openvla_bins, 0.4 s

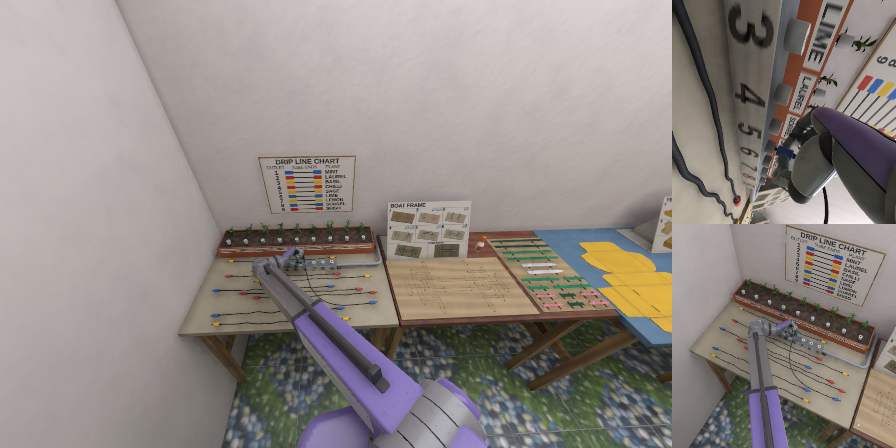R -143 178 1084, 90 29 32, -5 -67 74, 0, tips 16 36 105, 19 57 103, 7 32 70, -8 29 64, -17 31 57. Base. Camera 894, 0 -76 -64

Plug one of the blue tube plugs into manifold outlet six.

128 131 131 128 128 128 1 129 132 124 129 125 125 128 128 128 128 128 128 128 128 128 128 128 128
